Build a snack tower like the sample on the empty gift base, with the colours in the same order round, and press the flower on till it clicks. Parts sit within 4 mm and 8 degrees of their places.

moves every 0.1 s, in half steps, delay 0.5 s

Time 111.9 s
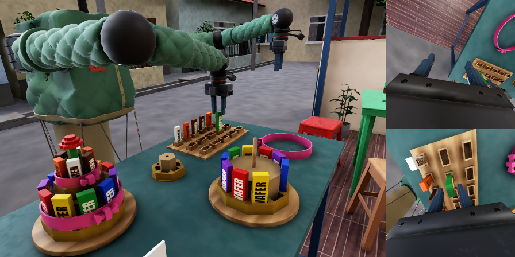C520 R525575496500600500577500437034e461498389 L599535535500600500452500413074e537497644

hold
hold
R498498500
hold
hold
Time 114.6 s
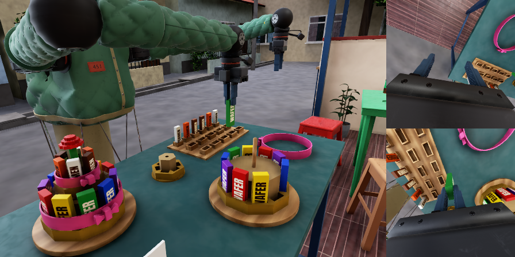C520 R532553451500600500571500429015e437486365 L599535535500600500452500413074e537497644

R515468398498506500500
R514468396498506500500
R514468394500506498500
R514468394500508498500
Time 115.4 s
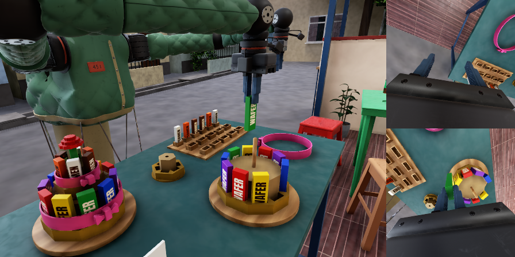C520 R539540406500600500564500423015e421483355 L599535535500600500452500413074e537498644

R508494429498506500500
R506514445498506498500
R503532455500504498500e515520504
R501556474500504500500
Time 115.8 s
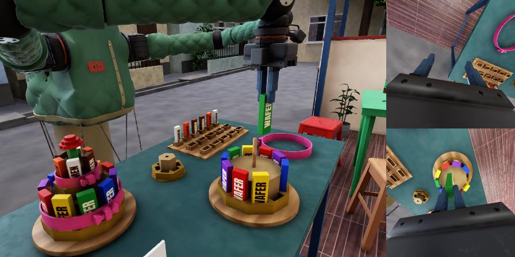C520 R543535384500600500560500420015e418482354 L599535535500600500452500413074e537498644

R500574486
R498582496500502500500
R498572498
R496560500
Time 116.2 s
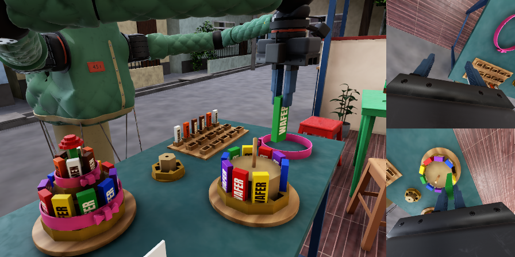C520 R545536370500600500557500418015e418484353 L599535535500600500452500413074e537498644

R496548500
R494540503
R494536503
R496528502
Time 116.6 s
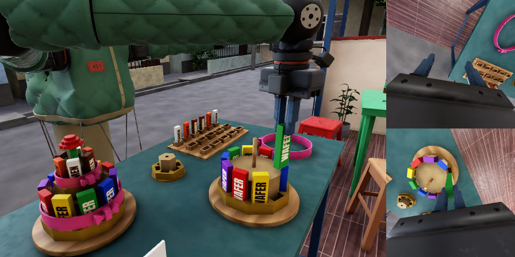C520 R546551367500600500555501417015e419491353 L599535535500600500452500413074e537497644

R496520502
R496508502
R496500500
hold
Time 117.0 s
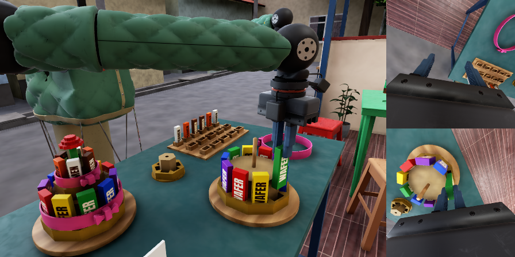C520 R545562367500600500555500417015e419496352 L599535535500600500452500413074e537497644

hold
hold
hold
hold
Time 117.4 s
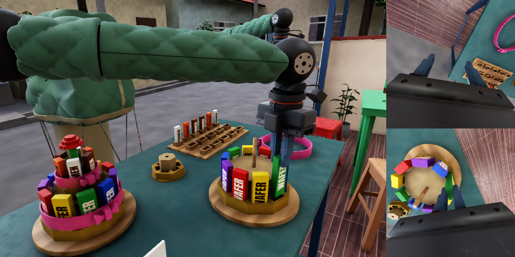C520 R545567368500600500555500417015e419498352 L599535535500600500452500413074e537497644

R496498500
R494502501
R494506499
R496506498
R498506500
R498508500
R498508500
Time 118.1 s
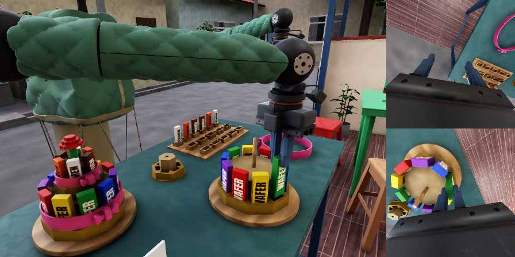C520 R545567368500600500555500417015e419498352 L599535535500600500452500413074e537497644

R496506500
R496506500
R498508500
R498508500
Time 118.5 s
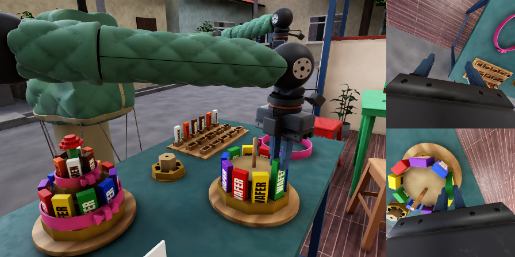C520 R545569368500600500555500417015e419499352 L599535535500600500452500413074e537497644

R498508500
R496508498
R496508498
R496506500
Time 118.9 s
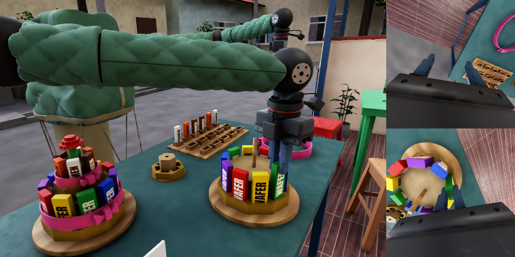C520 R545571368500600500555500417015e419500352 L599535535500600500452500413074e537497644

R498506500
R498504500
hold
hold
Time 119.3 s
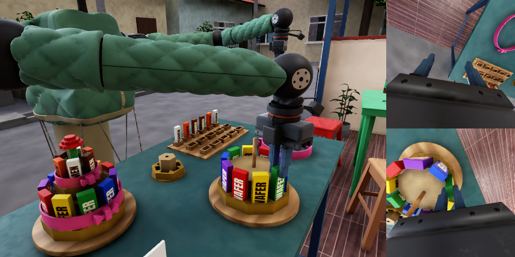C520 R545574367500600500555500417015e419501352 L599535535500600500452500413074e537497644

hold
R496496498500500498511 L490502487
R496494498 L483512474
R498484498500500500500 L473522457
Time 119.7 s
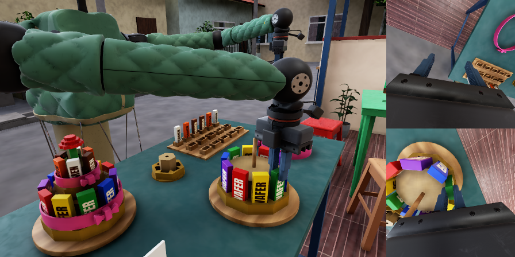C520 R545575368500600500555500417015e419502352 L599535535500600500452500413074e537497644

R498470500e521488512 L467528443
R494454501500498500500 L460536428
R488446497500496500506 L453542419e535508440
R475448489500494500500 L450544411e537502433
R460456484500492500500 L450544413
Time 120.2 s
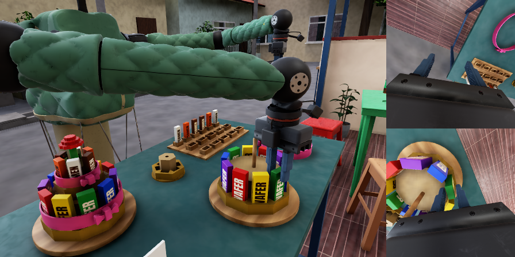C520 R545574367500600500555500417026e419502352 L596538530500600500452500413074e538498642

R441462477500492500500 L450546413
R428458472500490500500 L450544413
R418460467500488500500 L450546413
R414458468500488500500 L450546415
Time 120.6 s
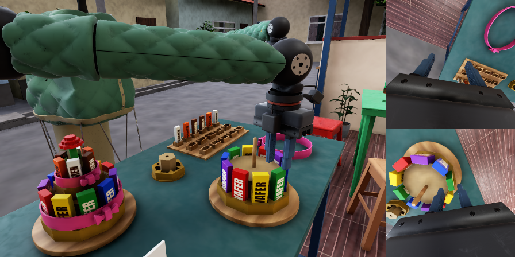C520 R542564367500600500557500418032e416495351 L587547513500600500452500413074e544499632

R412454466502490500500 L450546413e530516414
R409454464502490500500 L450548413
R411458464500488500500 L454548417
R414458466500488502500 L459554424
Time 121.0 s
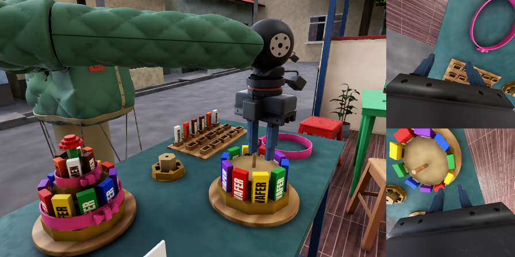C520 R528556361500600500563499423032e402492345 L577558494500600501452500412074e550502618

R414456466500488502500e432492488 L467560441
R420460469500490500500e439490491 L478562462498502498500
R431464474500490500500 L486556481
R441468481500492500500 L493546491
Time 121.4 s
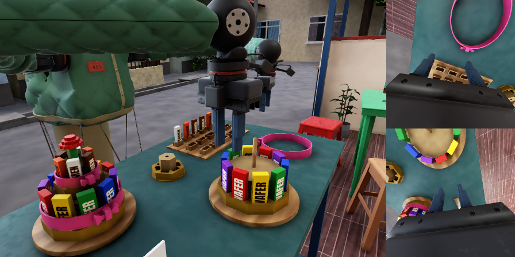C520 R510547353501600500570499428032e383489339 L567569476500600501452500413074e556506602

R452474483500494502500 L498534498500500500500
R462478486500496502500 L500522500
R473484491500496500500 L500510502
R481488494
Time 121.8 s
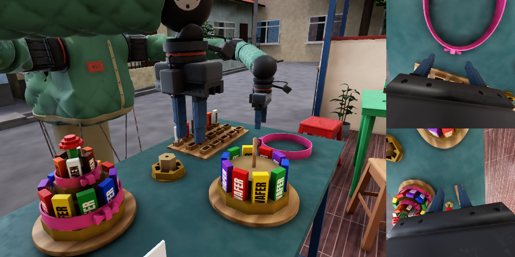C520 R493539346501600500575499434032e366487337 L562582466500600500451500413074e557512592

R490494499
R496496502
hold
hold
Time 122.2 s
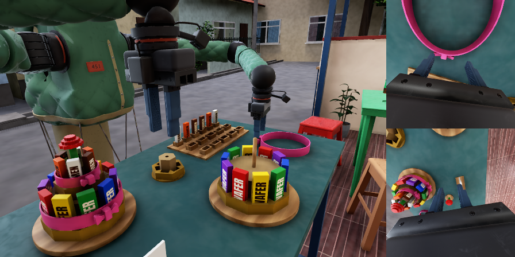C520 R485535343501600500578499437032e357487336 L561588466500600500451500413074e557515591

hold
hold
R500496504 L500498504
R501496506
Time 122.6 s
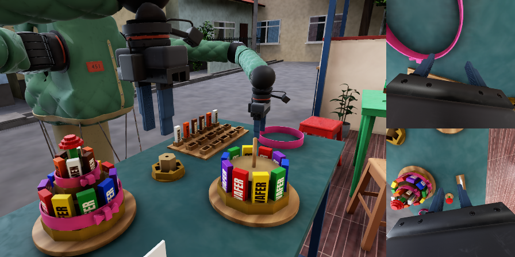C520 R483535342501600500578499437032e356487336 L561588466500600500451500413074e557514591

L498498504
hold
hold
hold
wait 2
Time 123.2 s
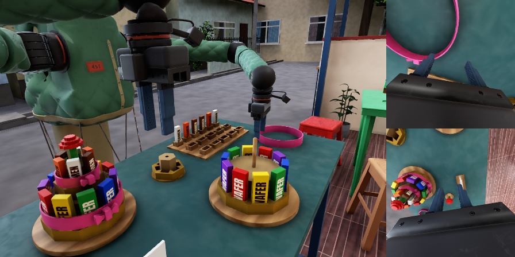C520 R484535343501600500578499437032e356487336 L562588466500600500451500413074e557515592

L502496516
L504496532
L505498548
L505498560
L508498568500498500500
L507498566
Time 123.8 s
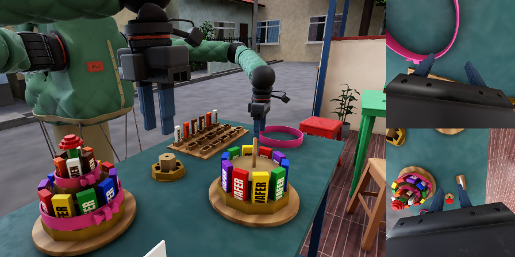C520 R484535343501600500578499437032e356487336 L562588467500600500451500413074e557514593

L506498556e490496535
L505498544500500502500e491494531
L504496532
L500496520
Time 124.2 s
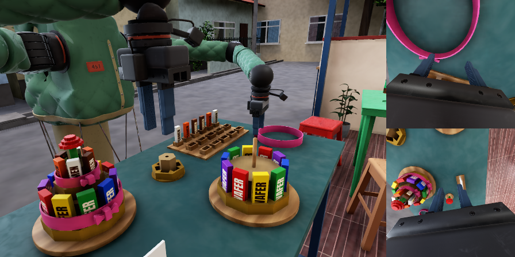C520 R484535343501600500578499437032e356487336 L563588479501600500451500413074e555514604

hold
hold
L498496500
hold
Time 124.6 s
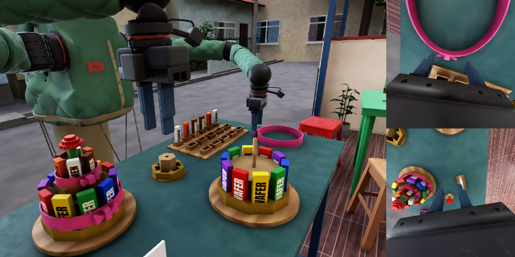C520 R484535343501600500578499437032e356487336 L564588488500600500451500413074e552513613

hold
hold
hold
hold
hold
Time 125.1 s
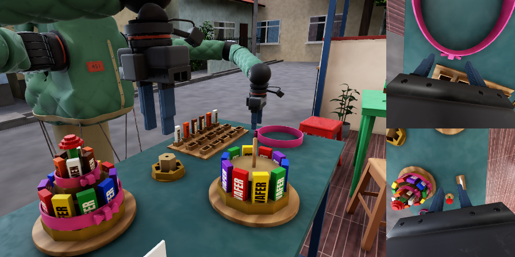C520 R484535343501600500578499437032e356487336 L564588490500600500451500413074e552513614

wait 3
L498512500
L498526500498500498500
L498536500
L498536502
L498528502
L500518502
hold
hold
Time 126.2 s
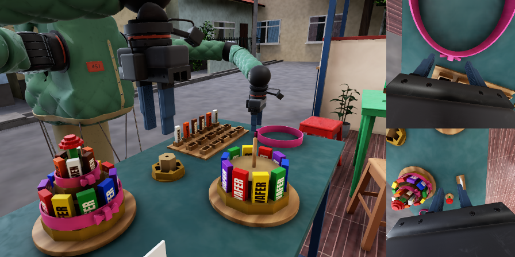C520 R484535343501600500578499437032e356487336 L564592489500600499451500413074e552515614

L498498500500500500473
hold
L498498502
hold
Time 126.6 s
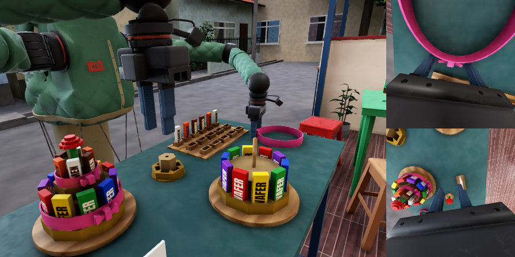C520 R484535343501600500578499437032e356487336 L565598489500600499451499413074e552517613

hold
hold
hold
L498496500500500500490
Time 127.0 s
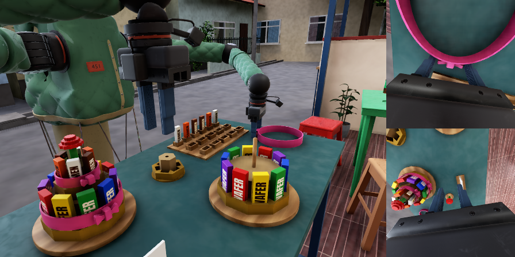C520 R484535343501600500578499437032e356487336 L564598489500600499451499413053e552517613

hold
hold
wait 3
L498482502
L498464500
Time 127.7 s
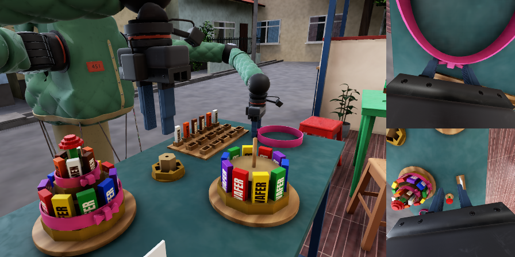C520 R484535343501600500578499437032e356487336 L564598489500600499451500413053e552517613

L495444494500502500500
L490432485
L482428468500504500500e514476464
L472436451
L462444432500504498500
L454454419500504500500
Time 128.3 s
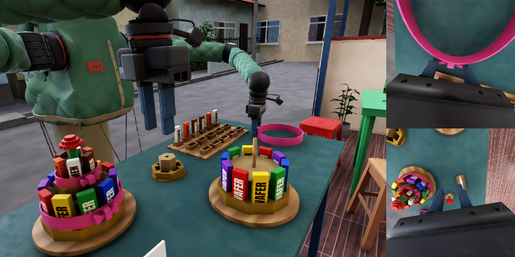C520 R484535343501600500578499437032e356487336 L564593489500600499451500413053e552515614

L449456409500504500500
L449456407500504500500e520490397
L447458409500504498500e518484393
Re514504500 L450458411500504498500e514486396
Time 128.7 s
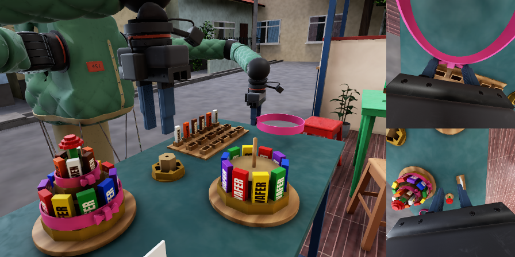C520 R484535343501600500578499437032e356487336 L560579481500600499449500414053e555510605

L450458411500504500500e508494392
L452454411498504500500e504484395
L452462413498504500500
L452458411498504500500
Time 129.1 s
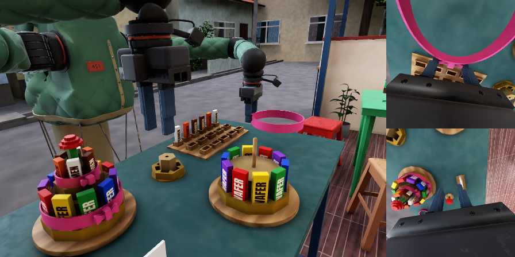C520 R484535343501600500578499437032e356487336 L550570462500600500447500415053e559507585

L451456409498504500500
L450458411500504500500
L450458413500504498500
L452456413498504498500
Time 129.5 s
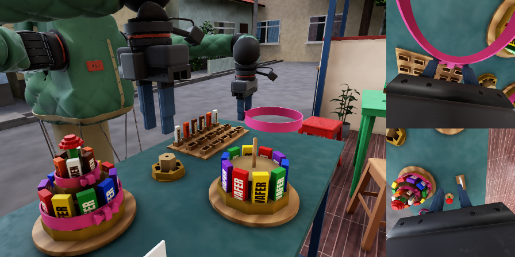C520 R484535343501600500578499437032e356487336 L539562442500600500444500417053e560503564

L455462421
L460472432500502500500e476490414
L465488442500504500500e475494424
L472506453498504500500
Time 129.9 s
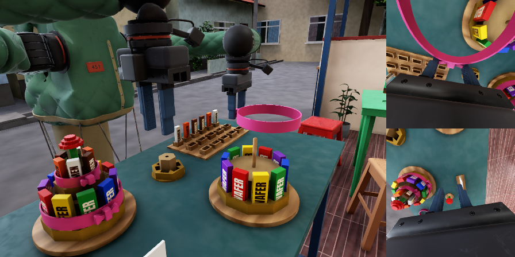C520 R484535343501600500578499437032e356486336 L529554422500600500442500419053e557499543

L480532466498504500500
L487544477
L493560491
L498562498500502500500
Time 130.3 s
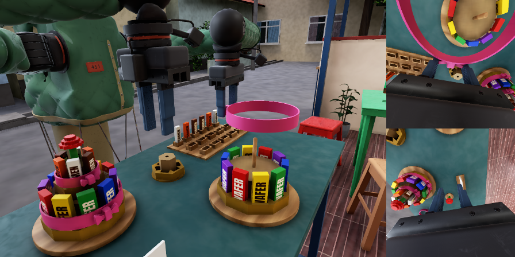C520 R484535343501600500578499437032e356486336 L519547405500600501440501420053e552495526

L500552502
L498538502
L498524502
L498512504
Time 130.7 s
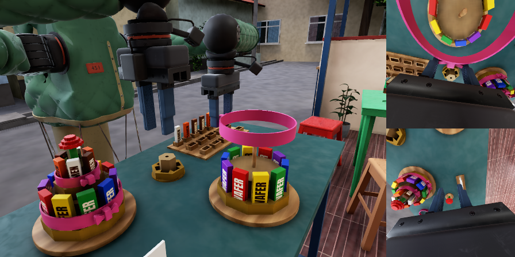C520 R484535343501600500578499437032e357487336 L516555398500600500438500421053e551501520

L498504504
hold
hold
hold
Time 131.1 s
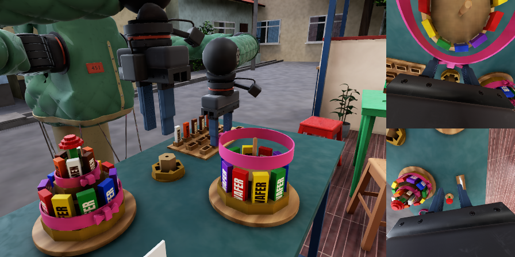C520 R484535343501600500578499437032e356487336 L516566398500600500438500422053e550506519

hold
hold
L500494504
hold
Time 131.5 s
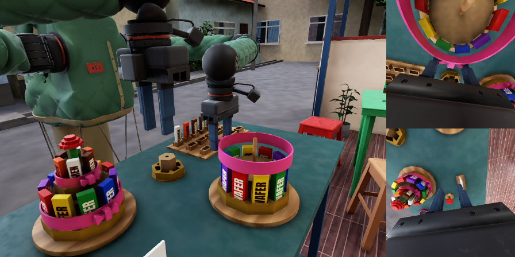C520 R484535343501600500578499437032e356487336 L516568398500600500438500422053e550506520

L500496504
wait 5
L500498502
L500502502
L498506502
L498508504500498498500
L500508504
L500508502
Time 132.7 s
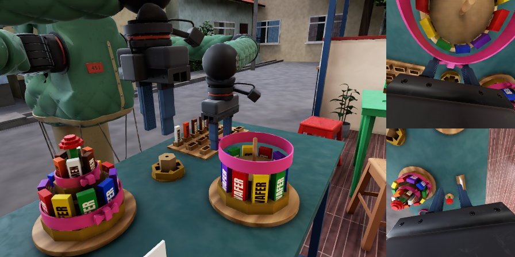C520 R484535343501600500578499437032e356487336 L516567398500600500438500422053e550506520

L498508502
L498508502
L498506502498500500500
hold
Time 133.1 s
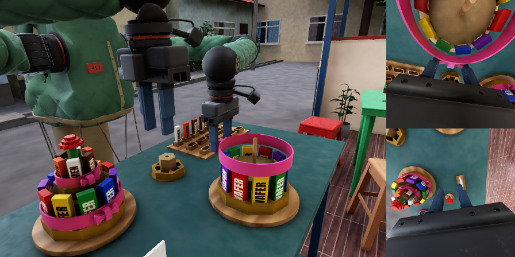C520 R484535343501600500578499437032e356487336 L516569398501600500438501421053e550507520

hold
L500496504
hold
hold
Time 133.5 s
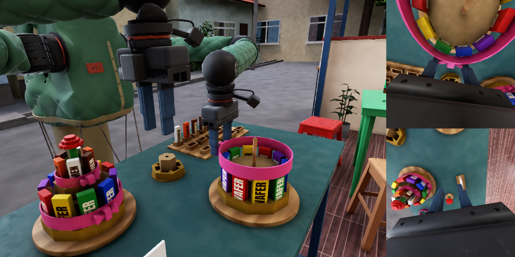C520 R484535343501600500578499437032e356487336 L516572398501600500438501421053e550509520

L498510502
L498524502
L500532502
L500532502
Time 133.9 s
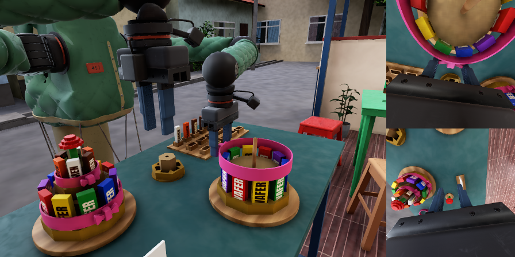C520 R484535343501600500578499437032e356487336 L516572398501600500438500421053e551509520

L498536504
L498536504
L500530502
L500522502
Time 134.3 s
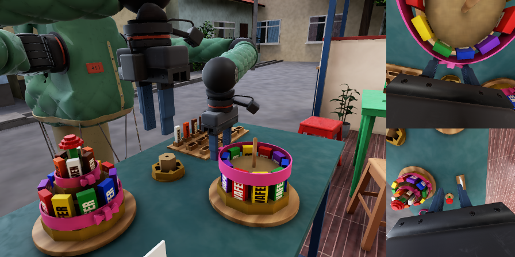C520 R484535343501600500578499437032e356487336 L516577398501600500438500421053e550511520

L500514502
L498508502
L498502502
hold
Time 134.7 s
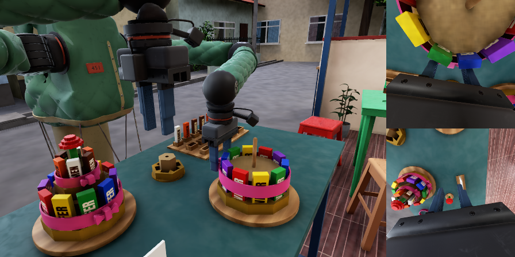C520 R484535343501600500578499437032e356487336 L516585398501600500438500421053e550515520

hold
L500500504502500500515
hold
hold
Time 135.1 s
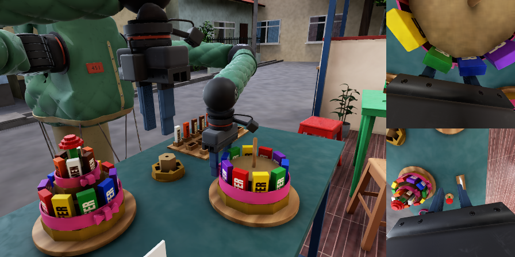C520 R484535343501600500578499437032e356487336 L516587398501600499438500421053e550517520

hold
L498488502
L498474502
L496460502500498500500
L494450505500494500500
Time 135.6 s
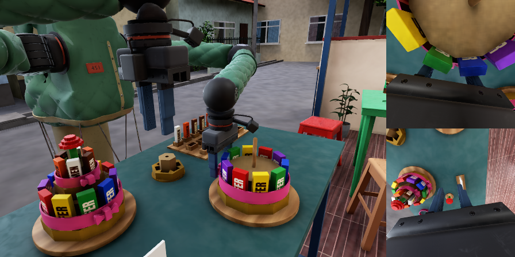C520 R484535343501600500578499437032e356487336 L516588398501600500438500421068e550517520

L485452510500488500500
L470466518500486500500
L451480526500482502500
L435488534500480502500
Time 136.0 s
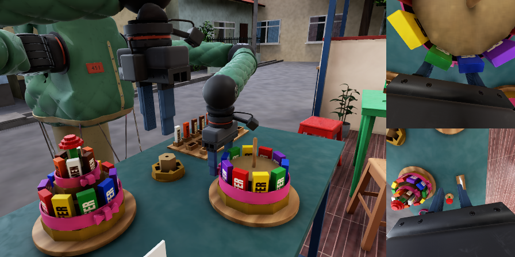C520 R484535343501600500578499437032e356487336 L516584398501600500439501421068e550515519

L420492541500478500500
L410492544500476500500
L408492545500474502500
L416492542500476502500
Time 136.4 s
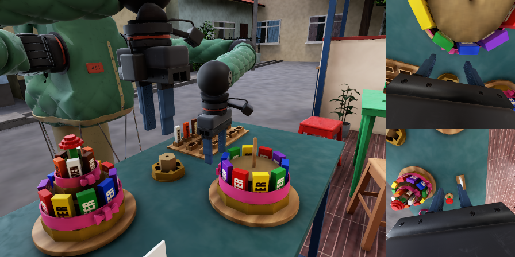C520 R484535343501600500578499437032e356487336 L509576401500600500447500415068e551512520

L428496536500480502500e494504487
L439500531500482502500e494504487
L454506523502484500500e494514487
L470518518502486500500e495526491
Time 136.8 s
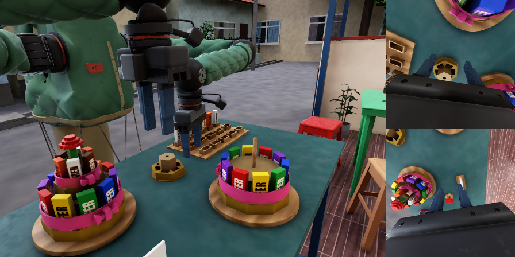C520 R483535343501600500578499437032e356487336 L491575410500600500463500407068e551512521

L481524510500488502500e495524493
L493522507e498520498
L498512504500498500500
hold
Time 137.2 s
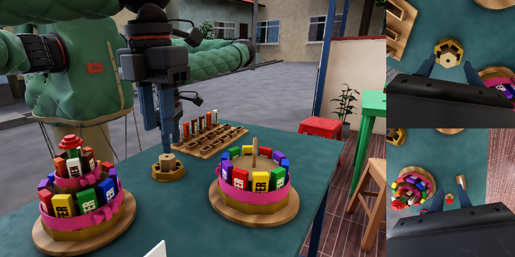C520 R484535343501600500578499437032e357487336 L478576416500600500477500403068e550513519

L498498502
hold
L500498502
hold
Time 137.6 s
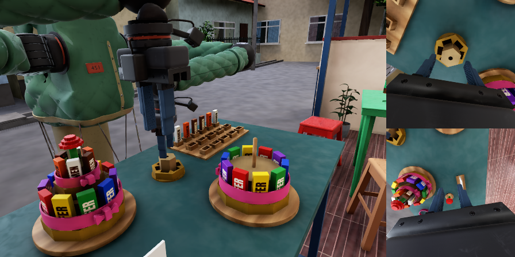C520 R484535343501600500578499437032e357487336 L476581417499600501482501402068e550516519

hold
L500498502
hold
hold
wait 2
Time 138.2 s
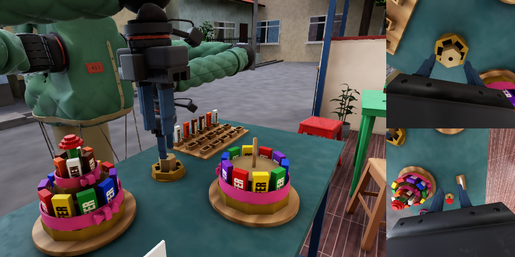C520 R484535343501600500578499437032e357487336 L476581417499600501482501402068e550516519

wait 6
L498510502498498498500
L498524502
L498534504
L498534504
L498528502
L498516502
hold
